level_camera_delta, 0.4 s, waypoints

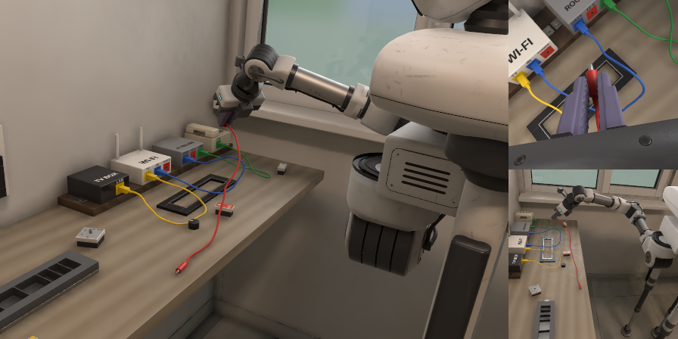R -50 317 1188, -34 76 55, 85 0 53, 11. Base. Camera 519, 3 35 94, 100 -8 0

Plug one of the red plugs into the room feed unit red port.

R541539659499480499489 B500500500
